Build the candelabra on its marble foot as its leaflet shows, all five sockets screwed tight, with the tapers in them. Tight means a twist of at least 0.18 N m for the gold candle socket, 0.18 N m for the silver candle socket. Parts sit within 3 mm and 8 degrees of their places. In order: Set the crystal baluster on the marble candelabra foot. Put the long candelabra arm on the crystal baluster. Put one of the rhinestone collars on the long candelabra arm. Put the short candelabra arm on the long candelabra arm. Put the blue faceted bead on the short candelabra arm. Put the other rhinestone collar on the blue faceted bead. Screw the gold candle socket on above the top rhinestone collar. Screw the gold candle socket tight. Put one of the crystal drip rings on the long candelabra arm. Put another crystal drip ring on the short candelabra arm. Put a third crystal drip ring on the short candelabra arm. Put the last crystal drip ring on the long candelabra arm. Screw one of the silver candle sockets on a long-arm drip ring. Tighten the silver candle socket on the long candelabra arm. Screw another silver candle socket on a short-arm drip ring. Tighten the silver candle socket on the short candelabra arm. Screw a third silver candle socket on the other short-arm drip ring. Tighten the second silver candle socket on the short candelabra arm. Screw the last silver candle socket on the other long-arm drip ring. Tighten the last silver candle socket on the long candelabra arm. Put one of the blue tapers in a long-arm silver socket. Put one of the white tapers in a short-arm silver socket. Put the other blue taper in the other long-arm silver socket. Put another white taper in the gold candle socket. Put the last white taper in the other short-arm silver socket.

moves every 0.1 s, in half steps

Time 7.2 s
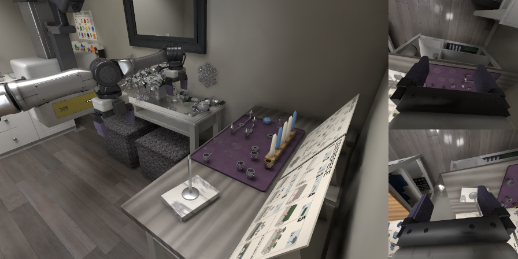C529 R435586408500600500562500578094e363551371 L477592514500600500563500578094e467559594

hold
R499498496
R491494482
R478486457
R464478430498500501500
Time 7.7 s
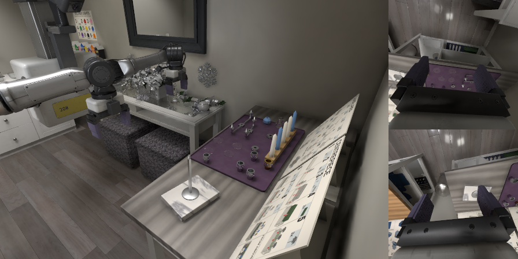C529 R432584402500600500562500578094e360551369 L477592514500600500563500578094e467559594

R449472410
R433468397498500501500e414490467
R418466391498500501500e402488469
R408466391e394498472
R402470399e394502478
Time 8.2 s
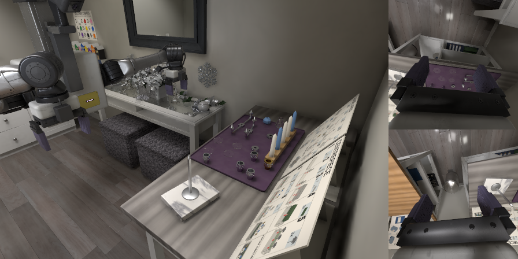C529 R411575374500600499562501578094e336550361 L477592514500600500563500578094e467559595

R405472413
R413478429502500499500
R428484447
R449490465
R472496482501500502500
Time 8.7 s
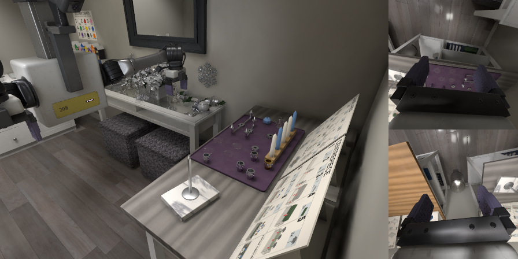C529 R392570359501600500562500578094e315552359 L477592514500600500563500578094e467559595

hold
hold
R500500500
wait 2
L504500499499500498500
L511500494496498495500
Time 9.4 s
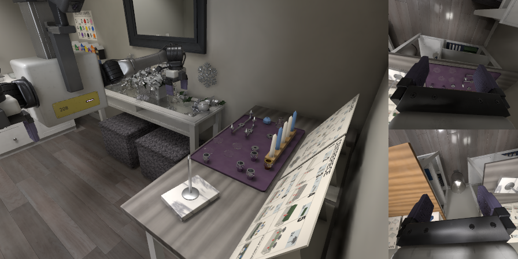C529 R391570358500600500562500578094e314552359 L478592514501600500562500578094e467559594

L522500490493498492500
L531500487490498489500
L540500481485496486500
L552498479482496481500
L564494477480496475500
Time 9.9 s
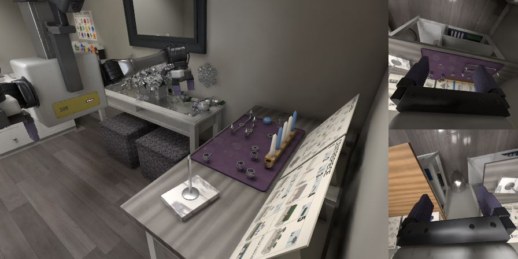C529 R391570358500600500562500578094e314552359 L489592509515598487560501580094e467560595

L574490476477494472500
L585486476476496468500
L593480479478498461500
L598472484477498455500
L604464488476500451500
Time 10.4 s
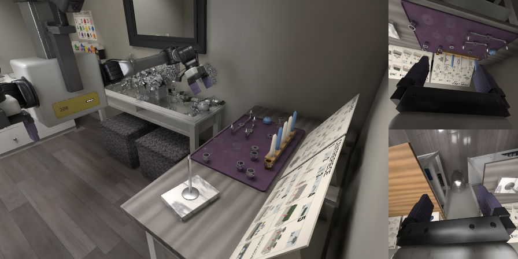C529 R391570358500600500562500578094e314552359 L514586503547582468558499581094e467562595

L609456495479502448500
L609448501484504444500
L604442505487506439500
L598436512492508435500
L589434517497510433500
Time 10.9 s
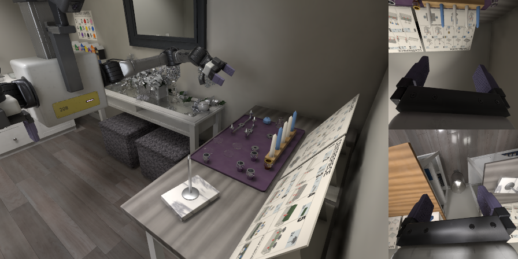C529 R391570358500600500562500578094e314552359 L542571504579542456557476579094e467565596

L578434521505512432500
L566438523514514431500
L555444523520518431500
L542454521528520435500
L530468519535520437500
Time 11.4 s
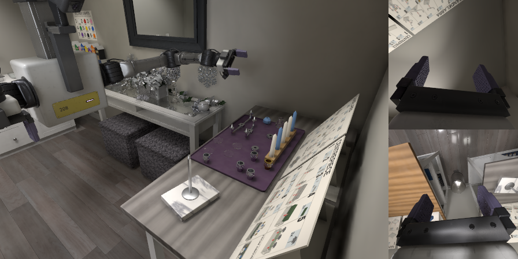C529 R391570358500600500562500578094e314552359 L556557509584502446543437565094e466567597

L521484516542520438500
L516500515550520444500
L514514514557518446500
L514526516564516447500
L515538518569514450500
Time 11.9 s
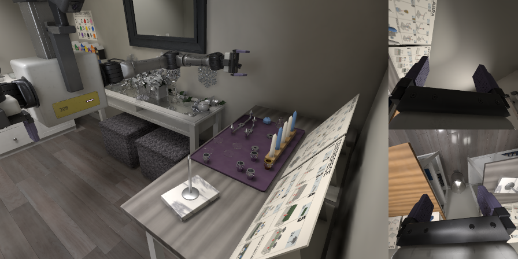C529 R391570358500600500562500578094e314552359 L561559513570492429506402517094e466570598

L516544520570512453500e503500497
Re498494501 L520556525572512459500e504506492
L522564530574512463500e504506494
L522568539573510467500e503504497
L521570546571510472500
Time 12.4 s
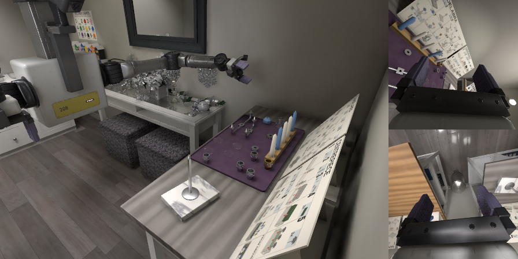C529 R391570358500600500562500578094e314552359 L567576523562522424464422448094e467571597

L521568552567510478500
L520566555562508482500
L517562558559508487500
L513556561556508490500
L513550561551506494500
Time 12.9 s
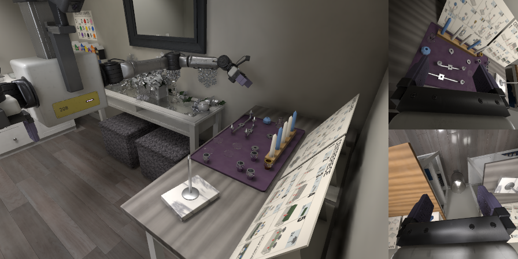C529 R391570358500600500562500578094e314552359 L572593538561552440450468420094e467571596

Re500500500 L510544558545504496500e503508497
L508538552540504498500
L506534547533504499500
L505524538527504499500
L503516531522502501500
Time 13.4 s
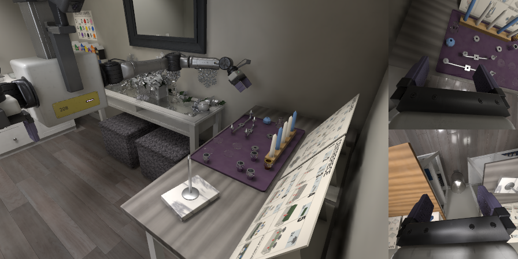C529 R391570358500600500562500578094e314552359 L573602551560568458446496416094e468572596

L502512523515500501500
L500508513509500501500
hold
L500500500
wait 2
B503500500
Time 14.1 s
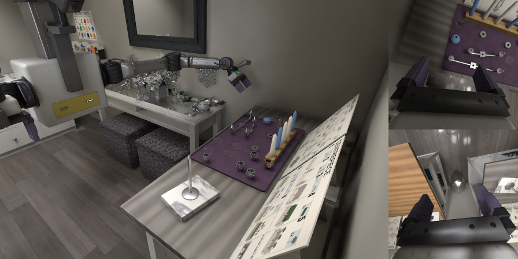C529 R391570358500600500562500578094e314552359 L574603554559571462446500416094e468572595

B512500500
B526500500
B540500500
R507496495 B551500500
B557500499
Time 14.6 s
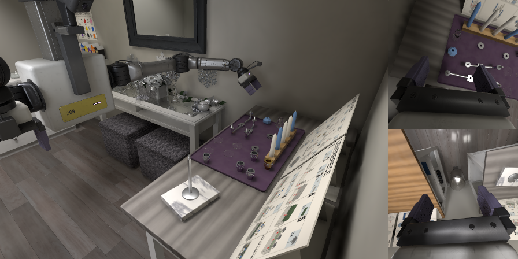C529 R406570346500600500562500578094e326552349 L589603542559571462446500416094e480572585

B559500499
B557500500
B551500500
B541500500
B528500500
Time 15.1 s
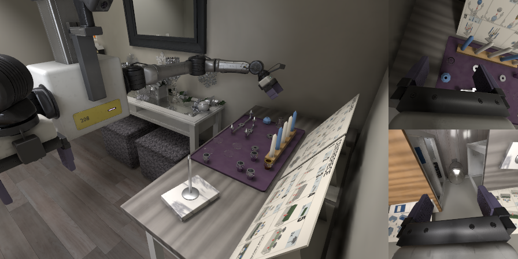C529 R428570328500600500563500578094e349552331 L611603524559571461446500416094e503572567

B513500500
hold
hold
hold
hold
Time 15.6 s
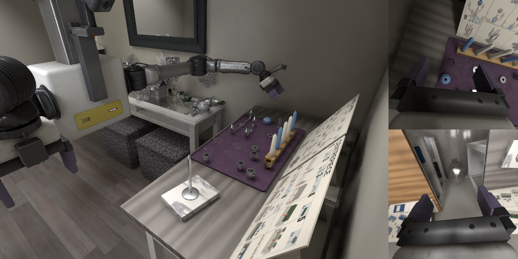C529 R428570328500600500563500578094e351552329 L611604523559571462446500416094e506572565

hold
hold
hold
hold
hold
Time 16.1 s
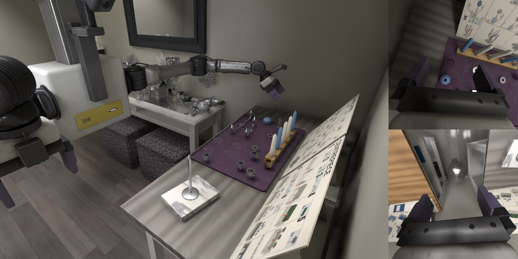C529 R428570328500600500563500578094e352552329 L611603523559571462446500416094e506572565

hold
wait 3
L502504499500500500460
L509520495500498500460
L517542488500498500460
L526568478500496500460
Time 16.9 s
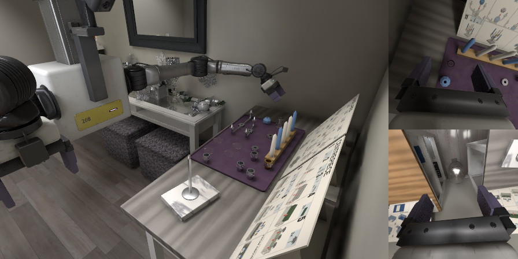C529 R428570328500600500563500578094e352552329 L613608522560571462446500416082e507573563

L532582476500494500467
L529572479
L521552486499496498500
L511528494
hold
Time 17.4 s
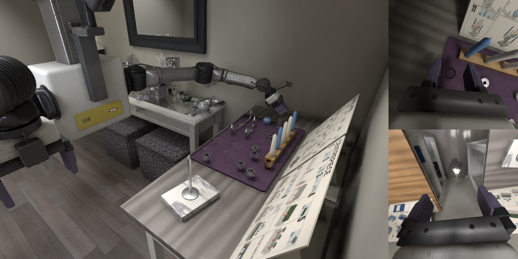C529 R428570328500600500563500578094e352552329 L619624517561570464449500414049e513579553

hold
hold
hold
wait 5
L500514500
L500530500501498502500
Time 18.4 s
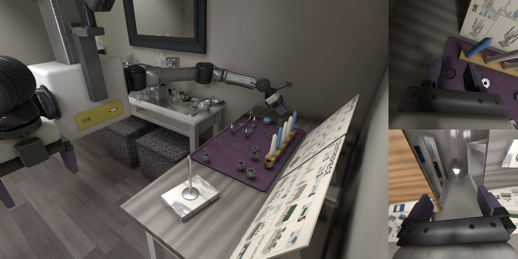C529 R428570328500600500563500578094e352552329 L620625517561570464450500414049e513579553

L498540501
L499540498
L500532500
L500522500
L500510500
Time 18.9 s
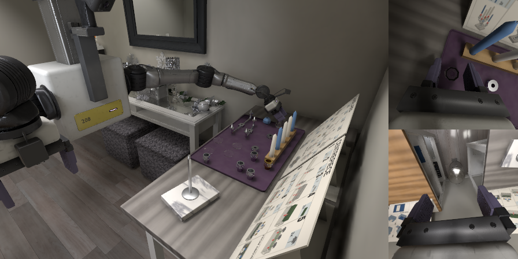C529 R428570328500600500563500578094e352552329 L619634517561571465450500413049e513583551

hold
hold
L500500500500500500474
hold
hold
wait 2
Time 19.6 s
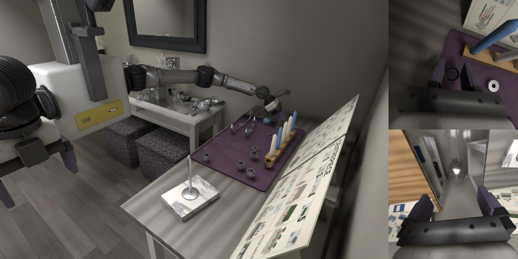C529 R428570328500600500563500578094e352552329 L619635517561571465450500413031e513583550

hold
hold
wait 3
L492482495
L481466483
L461460463500502500500
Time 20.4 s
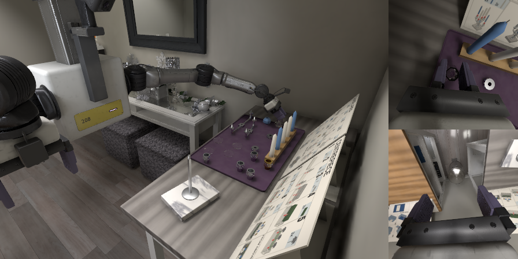C529 R428570328500600500563500578094e352552329 L617631515561571465450500413027e512581553

L438464441
L426468431500502500500
L424470430500504500500
L425470429
L425468429e490486519
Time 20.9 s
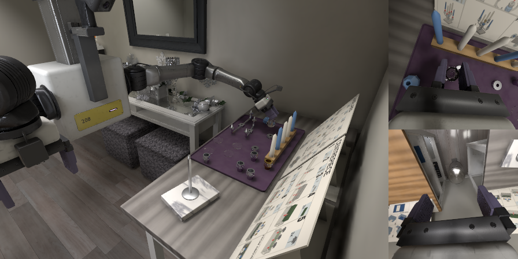C529 R428570328500600500563500578094e352552329 L601623500561571464448501414027e507575564

L425468427499504503500e493486511
L425470427e497490503
L425470429500502500500e502492499
L425468429500502500500
L425470429500504500500
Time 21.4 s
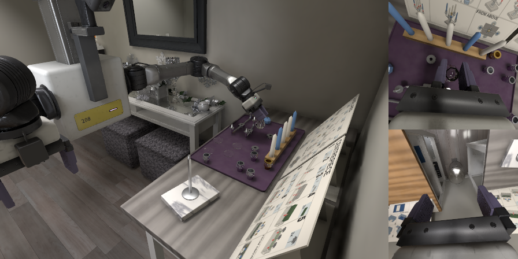C529 R428570328500600500563500578094e352552329 L578614479560571462447500415027e506572565

L425470429
L425470427501504502500
L425470427
L425472429500502500500e522486460
L425472429500502500500e524482455
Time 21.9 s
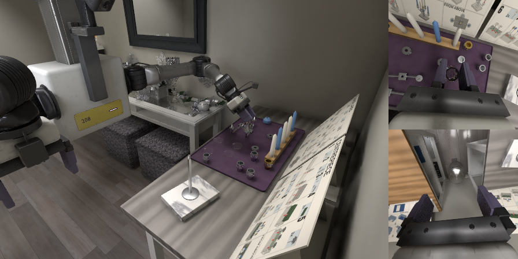C529 R428570328500600500563500578094e352552329 L557606460559571461444500417027e511570557

L424474430500504500500e525484451
L424476430e526484442
L425476427500502500500
L425476427500504500500
L423476428
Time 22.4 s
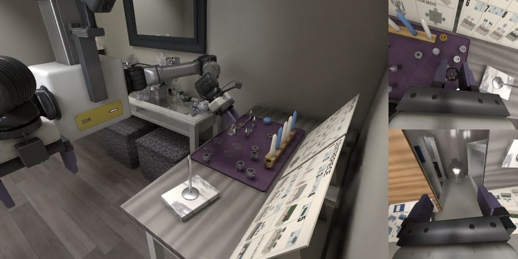C529 R428570328500600500563500578094e352552329 L536599440558571459442500418027e518566540

L423478428
L423476428500504500500e517474411
L425476429e511472407
L425478429e507476402
L423480428501502502500e501480397
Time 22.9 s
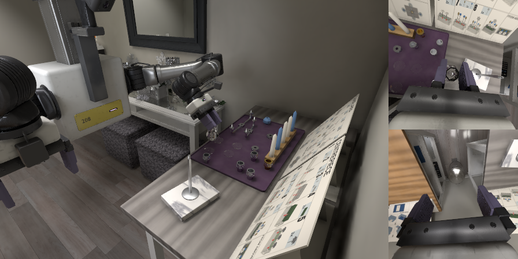C529 R428570328500600500563500578094e352552329 L517593423557571458441500420027e521560515

L423476428500504500500e493474398
L424476430500504500500e487476400
L426478431e481478401
L429480434500502500500e477478408
L442482446e478482427
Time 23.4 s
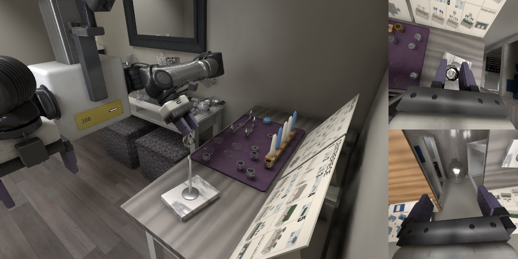C529 R428570328500600500563500578094e352552329 L496587403556571457439500421027e517554487

L461486463498502501500e482488451
L481494482
hold
hold
hold
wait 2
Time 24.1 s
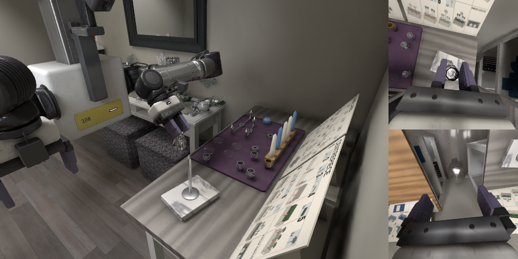C529 R428570328500600500563500578094e352552329 L489585397555571456438500422027e515552481

hold
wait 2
L512500491
L525502480
L532502476
L530502476
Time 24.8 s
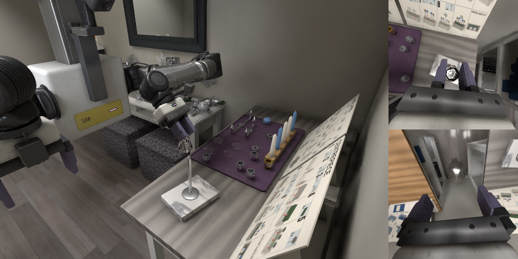C529 R428570328500600500563500578094e352552329 L494585393555571456438500422027e515553480

L522508484
L510512492500500500500
L503510497
L500508500
L500508500
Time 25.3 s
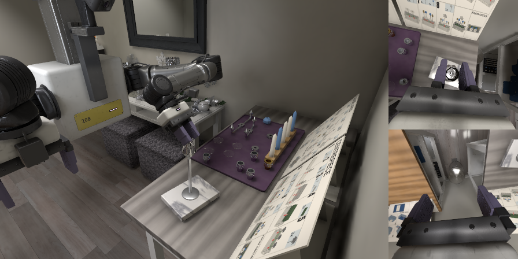C529 R428570328500600500563500578094e352552329 L496588391555571456438500422027e515555480

L500508500
L500510500
L500512500
L500508500
hold
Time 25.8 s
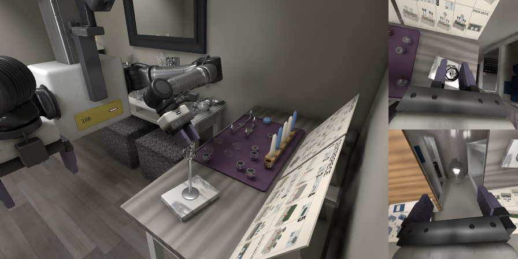C529 R428570328500600500563500578094e352552329 L496591391555571456438500422027e515557480

hold
L500518500
L500536500
L498546501
L500548500e501522496
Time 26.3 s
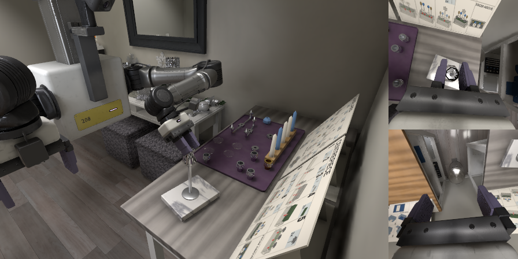C529 R428570328500600500563500578094e352552329 L496599391555571456438500422027e516561479

L500552500e501524496
L500552500e501526496
L500552500
L501552502
L501552502
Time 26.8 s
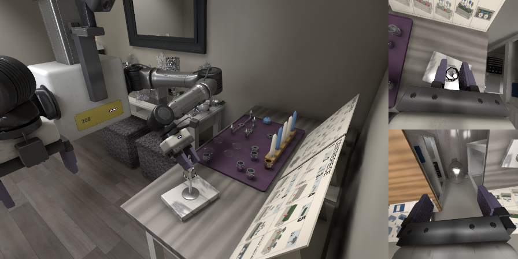C529 R428570328500600500563500578094e352552329 L496613391555571456438500422027e516569479

L500552500
L502550499
L500548500
L501542502e500518500
L500532500
